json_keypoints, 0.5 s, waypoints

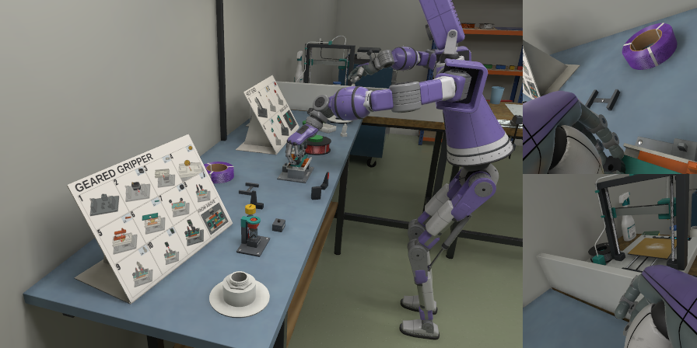R 497 -371 226, 66 25 -71, 34 -94 0, 30, tips 16 16 107, 16 78 108, 6 44 74, -10 40 66. L 573 450 77, 0 1 -100, -68 -73 -1, 13, tips 18 -32 124, 25 -60 125, 5 -62 125, -10 -43 56. Base. Camera 240 1912 657, 28 -88 -39, -95 -31 0
{"right": {"points": [417.7, -400.2, 311.2, 488.7, -347.5, 226.4, 505.8, -394.1, 226.3], "thumb": [15.7, 16.2, 106.8], "index": [16.0, 77.8, 107.7], "middle": [6.4, 43.9, 74.0], "ring": [-9.8, 40.4, 65.8]}, "left": {"points": [573.0, 449.8, 197.2, 562.0, 438.2, 77.1, 584.6, 462.7, 77.3], "thumb": [17.8, -32.5, 124.2], "index": [25.1, -59.8, 124.7], "middle": [4.7, -61.8, 124.9], "ring": [-10.0, -42.6, 55.9]}, "base": [0.0, 0.0, 0.000]}

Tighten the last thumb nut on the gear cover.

{"right": {"points": [417.6, -399.7, 310.8, 488.5, -347.0, 225.9, 505.7, -393.6, 225.8], "thumb": [15.6, 15.9, 106.6], "index": [15.7, 78.3, 107.0], "middle": [6.5, 43.9, 74.2], "ring": [-9.8, 40.0, 65.1]}, "left": {"points": [573.3, 451.2, 197.0, 564.7, 446.4, 77.0, 582.5, 455.6, 77.0], "thumb": [16.9, -67.4, 107.2], "index": [21.2, -43.6, 118.0], "middle": [5.1, -44.3, 116.2], "ring": [-10.0, -42.1, 56.1]}}
